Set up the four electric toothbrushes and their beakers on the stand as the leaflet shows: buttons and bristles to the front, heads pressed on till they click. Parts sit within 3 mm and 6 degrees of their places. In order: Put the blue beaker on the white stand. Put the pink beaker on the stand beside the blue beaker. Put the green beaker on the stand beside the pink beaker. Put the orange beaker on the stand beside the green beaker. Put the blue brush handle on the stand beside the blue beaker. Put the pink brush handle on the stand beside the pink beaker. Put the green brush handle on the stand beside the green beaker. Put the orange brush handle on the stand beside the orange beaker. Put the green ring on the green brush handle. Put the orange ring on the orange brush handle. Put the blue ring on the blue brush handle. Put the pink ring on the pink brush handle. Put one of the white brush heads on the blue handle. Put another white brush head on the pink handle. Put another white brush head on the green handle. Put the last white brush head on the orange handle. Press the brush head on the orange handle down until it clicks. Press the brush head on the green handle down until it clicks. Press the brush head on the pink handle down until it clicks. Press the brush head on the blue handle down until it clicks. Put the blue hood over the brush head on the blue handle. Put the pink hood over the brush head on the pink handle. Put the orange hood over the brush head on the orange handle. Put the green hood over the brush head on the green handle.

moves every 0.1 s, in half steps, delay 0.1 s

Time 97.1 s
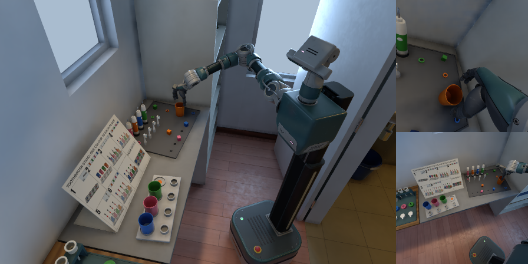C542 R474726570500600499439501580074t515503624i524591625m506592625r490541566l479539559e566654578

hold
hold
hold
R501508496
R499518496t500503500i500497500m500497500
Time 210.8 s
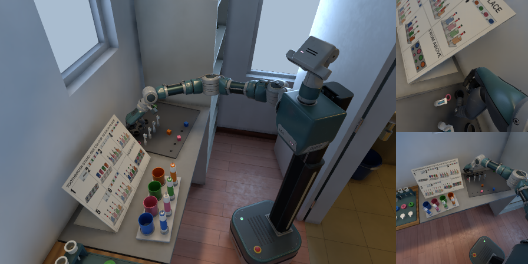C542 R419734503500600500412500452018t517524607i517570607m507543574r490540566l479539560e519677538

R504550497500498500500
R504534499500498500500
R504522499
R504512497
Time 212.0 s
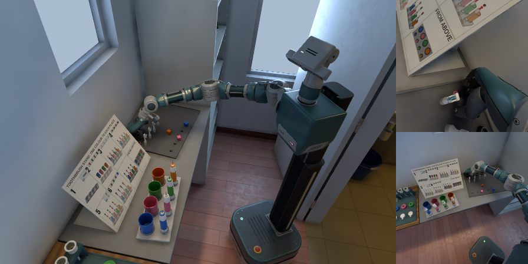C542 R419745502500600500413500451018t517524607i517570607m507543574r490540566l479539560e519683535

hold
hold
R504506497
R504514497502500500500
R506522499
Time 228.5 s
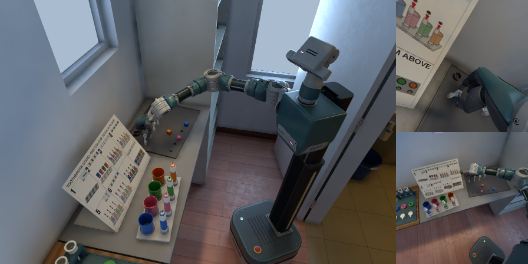C542 R431732500499600500407499536011t515528624i515564625m506543574r490540566l479539560e522673543

Rt500503500i501496500
Rt500503500i501495500
Rt500504500i501495500
Rt500501500i500498500
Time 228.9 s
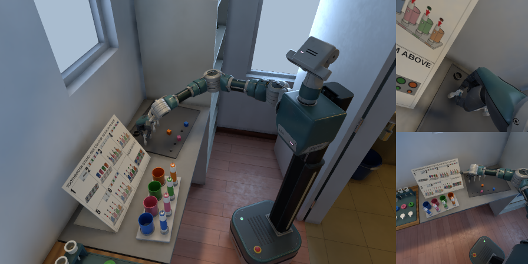C542 R431733500499600500407499536006t515531624i516560626m506543574r490540566l479539560e522674543

Rt500506498i500494497m500500499r500500499l500500499
Rt501511497i501490496m500500497r500500497l501500497
Rt501513496i502489496
Rt501513496i502489496m500500497r500500497l501501497
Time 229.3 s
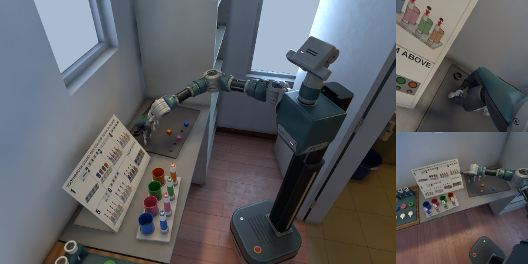C542 R431733500499600500407499536004t515532624i516558625m506544572r490540564l479539558e522674543

Rm500500497r500500497
R504496497i502488496m500500497l500500498
R504480497m500500497r500500497l500500498
R503462496
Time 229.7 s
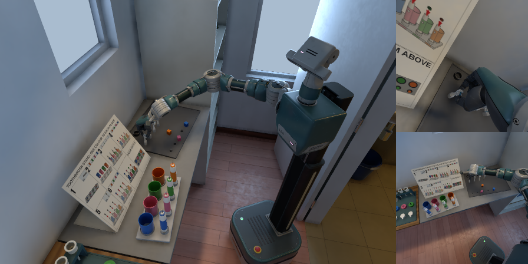C542 R431733500499600500407499536004t515532624i516558625m506544569r490540561l479540555e522674543

R506450485m500500497r500501497l500501498
R512450468
R520456441500498500500m500500497r500501498l500501498
R526464420500496500500
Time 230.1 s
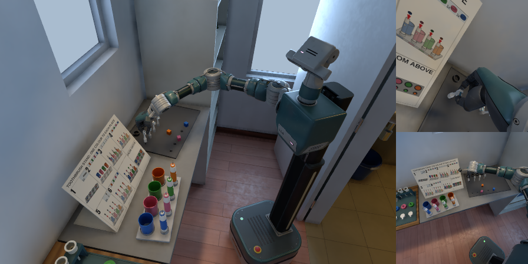C542 R432724496499600500407499536004t515532624i516558625m506544566r490541558l478541553e521671542

R531468403500494500500e479490464
R533468399m500501498r500501499e476488457
R534468395500496500500e473486449
R534468393500494500500
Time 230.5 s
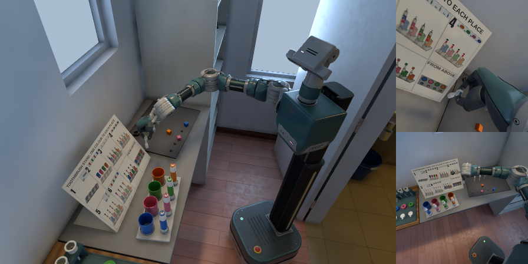C542 R438717477499600500406499533004t515533624i516558625m506545563r490542557l478541551e517669536

R534468393500494500500r499501499
R534468395500494500500
R534468395500494500500
R534468395500494500500
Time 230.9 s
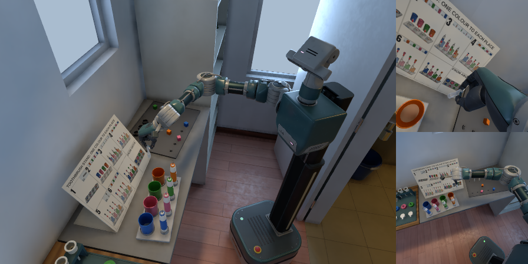C542 R445711455499600500404499529004t515533624i516558625m506545562r490543556l478541551e512667524

R534468395500494500500e482484422
R534468395500494500500e485478421
R534468395500494500500
R534468393500492500500
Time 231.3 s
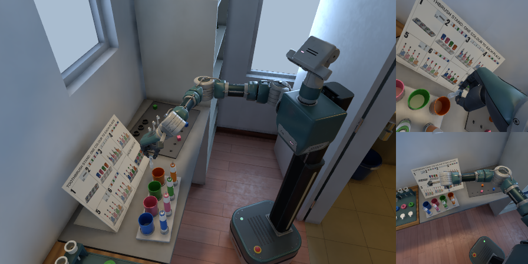C542 R451705434499600500403499525004t515533624i516558625m506545562r489543556l478541551e508664508

R534468393500494500500
R534468395500494502500
R534468395498494502500e508476406
R534468395498494502500
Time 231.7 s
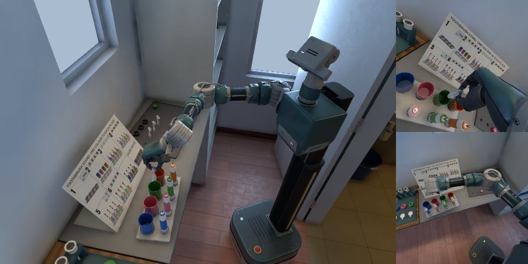C542 R458699412498600500402498520004t515533624i516558625m506545562r489543556l478541551e508661490

R532468395
R533472399500494500500
R532472405
R529476417500496502500e535474417
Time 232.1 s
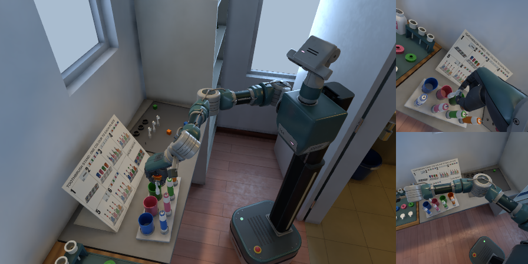C542 R465693391499600499401499517004t515533624i516558625m506545562r489543556l478541551e512657470

R523482430498498502500e535468431
R519488445498498502500e531480443
R515496462e524492454
R511504474500498500500
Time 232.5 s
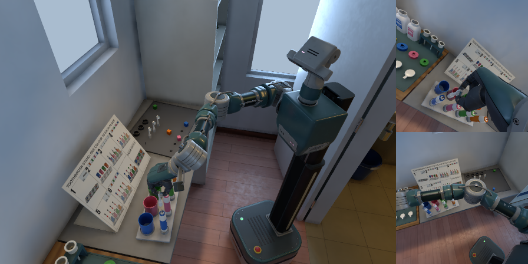C542 R469689378498600499401498515004t515533624i516558625m506545562r489543556l478541551e519652456

R504506487
R503506496
hold
hold
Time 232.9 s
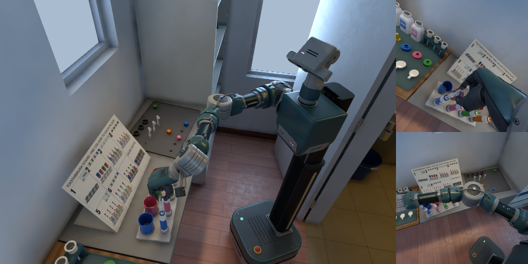C542 R470691375498600499401498515004t515533624i516558625m506545562r489543556l478541551e521652452

hold
Rt502512497
hold
hold
hold
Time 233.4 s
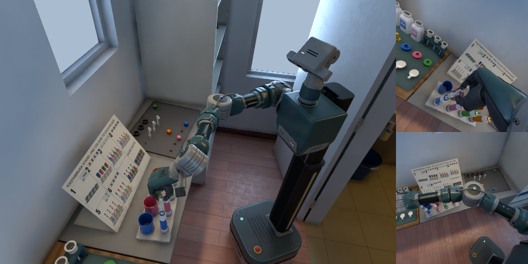C542 R470691375498600499401498514004t516532624i516558625m506545562r489543556l478541551e521652452

hold
R504504503
R504508503502500502500
R503512504
R502512502
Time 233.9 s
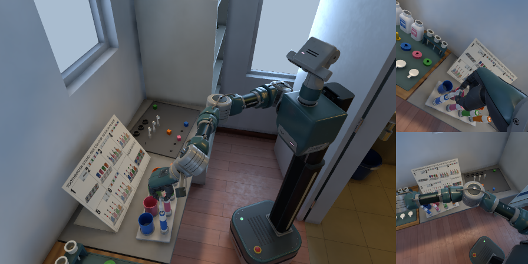C542 R470692376498600500401498514004t516532624i516558625m506545562r489543556l478541551e521652453

R502508502
hold
hold
R504506499
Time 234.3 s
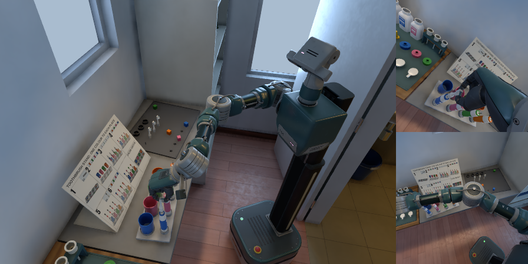C542 R470694376497600500401497514004t516532624i516558625m506545562r489543556l478541551e521653453

R504514499
R502518500
R502516502
R502512502
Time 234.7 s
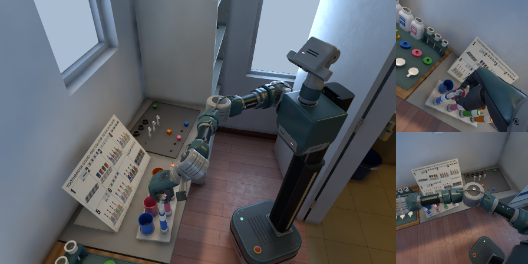C542 R470696376497600500401497514004t516532624i516558625m506545562r489543556l478541551e520654453

R502508502t501509497i501491497
Rt500503499i500497499
Rt500499500i500501500
Rt500499500
Rt500498500i500502500
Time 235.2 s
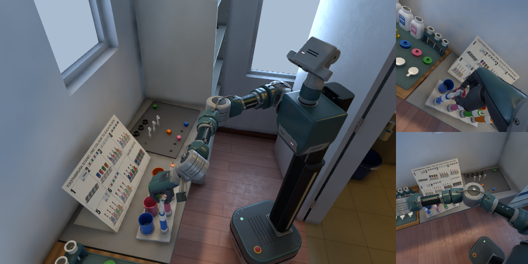C542 R470697376497600500401497514006t515531624i516559625m506545562r489543556l478541551e520655453

Rt500498500i500502500
Rt501496500i500504500
Rt500498500m500500501r500500501l500500501
Ri499503500m500499505r500500503
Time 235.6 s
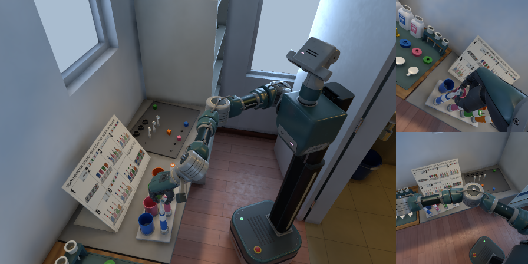C542 R470697376497600500401497514010t516529624i516562625m506545562r489543556l478541551e520655453

Ri499502500m500499504r500499503l501498505
R502496500t499498500i499504500m500497506r500498507l501499504
R502480500t500497500i500504500m500500506
R503466504t500497500i500503500m500500505r500500503l500500502
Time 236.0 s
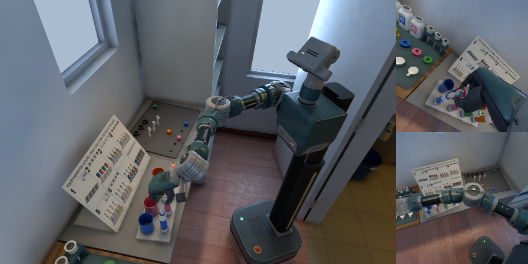C542 R470697376497600500401497514012t515527624i515566625m507543567r490541560l478540555e520655453

R501466520m500501504r500500502
R495480541500502500500r500500502l500500502
R487498566
R481510583500504500500e462506580
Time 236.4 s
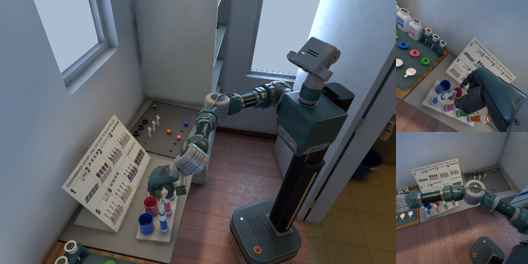C542 R469692379497600500401497515017t515524624i515569625m507543573r490540565l478540558e518653457

R479520598500504498500l501499501e462512592
R478524604500504498500e467516597
R478528608500504498500e473518602
R478524606502506500500l500500501e483514597
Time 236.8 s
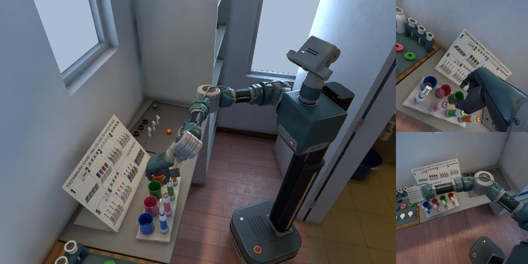C542 R464695398498600500402498517017t515524624i515569625m507543574r490540566l479539559e511655476

R478526606502506500500e488518590
R478524604502506498500e494520590
R478524606500504498500e500516593
R478524606500506500500e504514592
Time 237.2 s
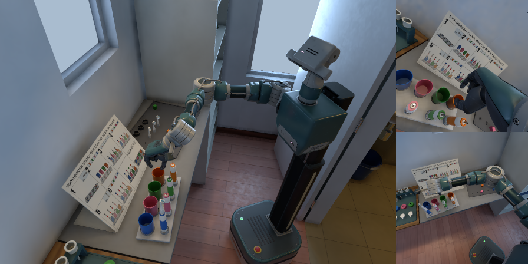C542 R459700420498600500402498521017t515524624i515569625m507543574r490540566l478539560e508658496

R478526606500506500500e510516589
R478522604500506500500e513514583
R478528606502506498500e517518580
R476522606500506500500e520510578
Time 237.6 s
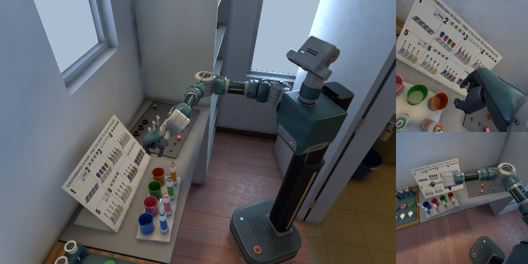C542 R453706442498600500403498525017t515524624i515569625m507543574r490540566l478539560e509661514

R478524604500506500500
R478524606
R478524604500504500500
R478524606500506500500
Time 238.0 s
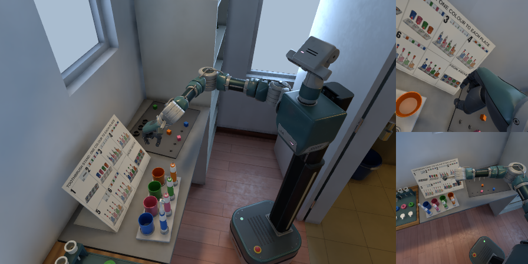C542 R448711464499600500404499528017t515524624i515569625m507543574r490540566l478539560e514664530

R478524604500506500500e532504558
R476524604500506500500
R478524604500506500500
R479524602
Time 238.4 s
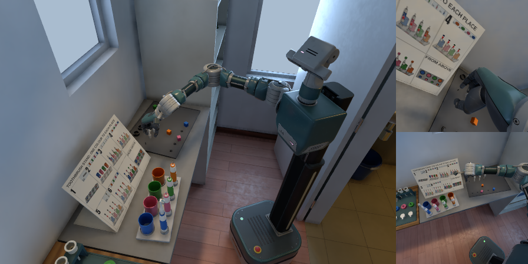C542 R442716486499600500405499532017t515524624i515569625m507543574r490540566l478539560e521665543

R480522593500504500500
R483520583500504500500
R487518566
R489518552500502502500e512500515
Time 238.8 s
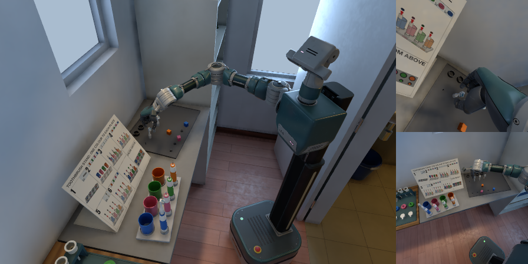C542 R437721505500600500406500535017t515524624i515569625m507543574r490540566l478539560e526667550

R493518535
R497516521
R501510508
R502504502
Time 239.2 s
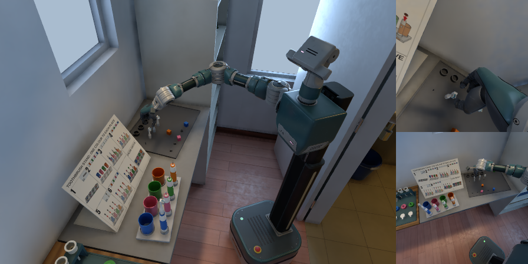C542 R435725514499600500407500536017t515524624i515569625m507543574r490540566l478539560e528667553

hold
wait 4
R504498497
R503498496
hold
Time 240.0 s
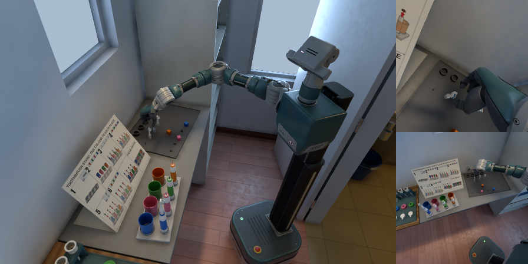C542 R435726514499600500407499536017t515524624i515569625m507543574r490540566l478539560e528668553

R502498498
hold
R502500500
R504506497
R502514498500502498500
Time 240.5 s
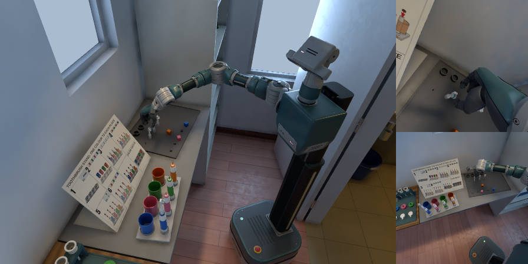C542 R435726514499600500407499536017t515524624i515569625m507543574r490540566l478539560e528668553

R502522498
R502526498500500500500t500502500i500497500
R504524499t500504500i500495500
R504520499t500504500i500495500
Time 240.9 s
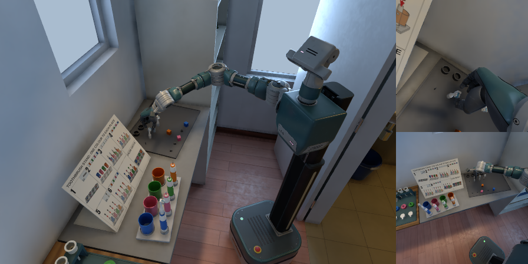C542 R435732514500600500407500536014t515526624i515567626m507543574r490540566l478539560e528670552

R504510499t500504500i500495500
Rt499504500i500495500
Ri500495500
Rt500504500i501494500
